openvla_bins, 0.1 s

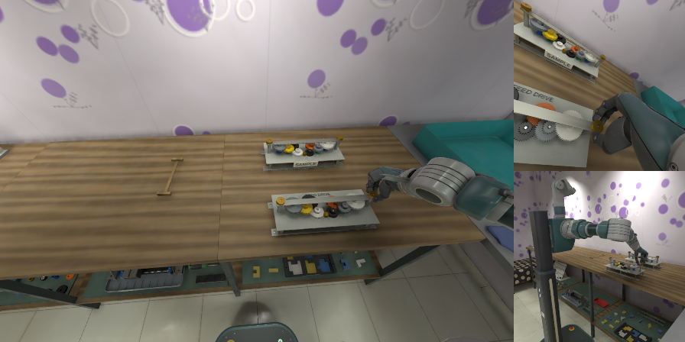R 355 71 581, 0 66 75, 20 -73 65, 16, tips 11 32 123, 25 62 125, 6 64 124, -10 43 56, -22 42 51. Base. Camera 590, 0 -67 -74

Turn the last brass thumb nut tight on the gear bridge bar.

128 128 128 128 151 153 2 129 128 128 127 127 128 128 128 128 128 128 128 128 128 128 128 128 128
